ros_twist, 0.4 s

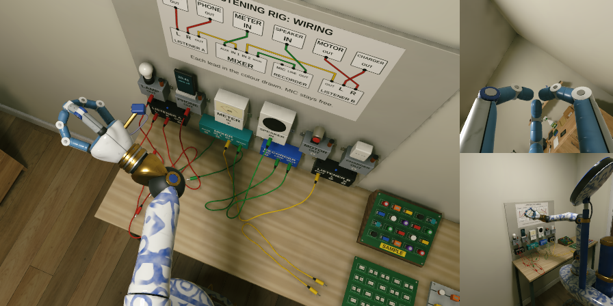R 418 336 621, 19 91 36, 9 35 -93, 10, tips 0 -14 132, 11 6 132, -11 7 132. Base. Camera 199 -93 1282, 35 13 -93, 38 -92 1

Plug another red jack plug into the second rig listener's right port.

twist: {linear: {x: -0.040, y: -0.015, z: -0.219}, angular: {x: -0.52, y: -0.26, z: 0.24}}
gripper: {position: 0.016}
thumb: {thumb_x: 0.000, thumb_y: 0.000, thumb_z: 0.000}
index: {index_x: 0.000, index_y: 0.000, index_z: 0.000}
middle: {middle_x: 0.000, middle_y: 0.000, middle_z: 0.000}
cmd_vel: {linear: {x: 0.000, y: 0.000}, angular: {z: 0.000}}
